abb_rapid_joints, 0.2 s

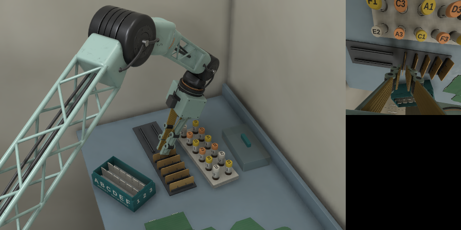R joints 52 61 72 15 69 26, 611 -620 66, -3 42 -90, -100 -6 0, 16. Torso joints 152. Base. Camera -511 -268 1165, 73 -25 -63, -35 -94 -3
MoveAbsJ [52.3,60.8,71.9,14.8,69.2,26.4], vmax, fine, tool0;
g_MoveTo 16.0;
Set_torso [152.4];
Set_base [0.0,0.0,0.0];

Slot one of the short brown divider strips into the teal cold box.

MoveAbsJ [52.3,60.9,72.1,14.9,68.7,26.3], vmax, fine, tool0;
Set_base [0.1,0.0,0.0];
